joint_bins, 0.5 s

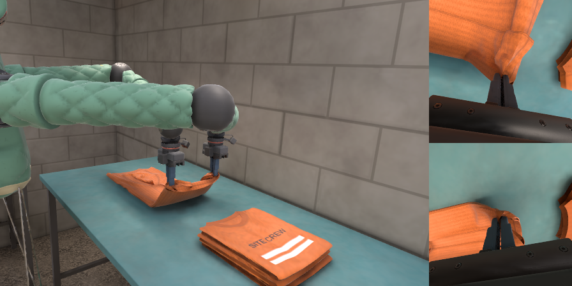R joints 94 48 -106 99 -90 78 -130, 808 -284 939, -1 -2 -100, 0 -100 2, 4. L joints 98 -1 -108 100 94 -69 98, 591 -283 940, 0 -3 -100, 0 -100 3, 3. Torso joints 700. Base. Camera -23 -1188 1343, 66 72 -22, 75 -66 6

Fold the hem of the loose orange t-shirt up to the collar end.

140 113 133 130 134 147 144 11 138 154 139 152 133 126 126 9 127 128 128 128
